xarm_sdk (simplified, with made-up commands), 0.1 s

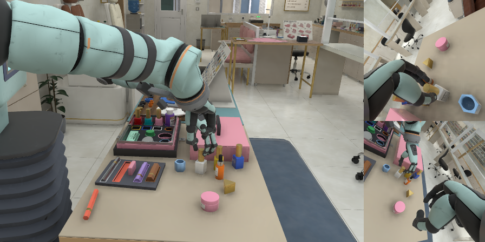R 500 -299 192, 0 0 -100, 76 65 0, 11, tips 14 23 90, 15 56 92, 5 37 62. L 561 -94 73, 0 0 -100, -51 86 0, 26, tips 13 -20 104, 18 -58 105, 4 -58 105. Base. Camera 331 -881 466, 20 91 -35, 98 -21 2
right.set_servo_cartesian([499.7, -298.5, 192.2, -180.0, 0.1, 130.2])
right.set_gripper_position(113)
right.move_thumb(14.4, 23.1, 90.4)
right.move_index(14.6, 56.0, 91.7)
right.move_middle(5.4, 36.7, 62.1)
left.set_servo_cartesian([561.3, -94.1, 73.1, 179.8, -0.1, -149.0])
left.set_gripper_position(272)
left.move_thumb(12.9, -19.6, 104.4)
left.move_index(17.7, -57.9, 105.3)
left.move_middle(3.6, -58.1, 105.2)
base.move(0.0, 0.0, 0.0)

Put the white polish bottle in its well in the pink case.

right.set_gripper_position(110)
right.move_thumb(14.9, 22.5, 90.5)
right.move_middle(5.4, 36.7, 61.8)
left.set_servo_cartesian([561.0, -94.3, 63.3, 179.8, -0.1, -149.0])
left.set_gripper_position(185)
left.move_thumb(12.9, -22.9, 104.4)
left.move_index(17.7, -52.9, 105.3)
left.move_middle(3.6, -53.1, 105.2)
base.move(0.1, 0.0, 0.0)
